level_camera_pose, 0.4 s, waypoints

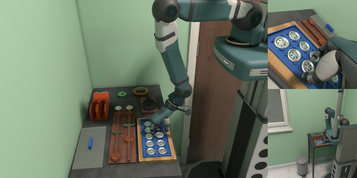R 78 700 760, 0 100 -6, -98 -1 -18, 22, tips 15 20 124, 15 70 126, 7 44 66. Base. Camera 1550, -3 51 86, 100 6 0
R519675440500600494402499482022t500500500i500500500m500500500 B500500500

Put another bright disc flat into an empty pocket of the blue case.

R519672441499600494401498483034t500491500i500509500m500500506
